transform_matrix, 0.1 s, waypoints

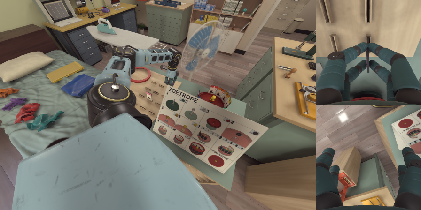R 418 -215 355, 0 0 -100, 0 100 0, 112, tips 19 -66 131, 19 66 131, -19 66 131, -19 -66 131. L 477 520 79, 0 0 -100, 90 44 0, 0, tips 18 6 131, 19 -8 131, -19 -7 131, -19 7 131. Base. Head 59 54. Camera 92 64 624, 30 50 -81, 85 -52 0
right matrix: -1.000 0.000 -0.002 0.418 0.000 1.000 -0.002 -0.215 0.002 -0.002 -1.000 0.355; gripper: 0.112; thumb: 0.019 -0.066 0.131; index: 0.019 0.066 0.131; middle: -0.019 0.066 0.131; ring: -0.019 -0.066 0.131
left matrix: -0.435 0.900 0.000 0.477 0.900 0.435 0.002 0.520 0.002 0.001 -1.000 0.079; gripper: 0.000; thumb: 0.018 0.006 0.131; index: 0.019 -0.008 0.131; middle: -0.019 -0.007 0.131; ring: -0.019 0.007 0.131
base: 0.000 0.000 0.000
head: 1.023 0.942

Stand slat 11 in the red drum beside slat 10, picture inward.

right matrix: -1.000 0.000 -0.001 0.418 0.000 1.000 -0.002 -0.215 0.001 -0.002 -1.000 0.355
left matrix: -0.440 0.898 0.003 0.479 0.898 0.440 0.002 0.518 0.000 0.003 -1.000 0.117; thumb: 0.018 -0.012 0.121; index: 0.019 0.019 0.116; middle: -0.019 0.017 0.116; ring: -0.019 -0.016 0.117
head: 1.021 0.941
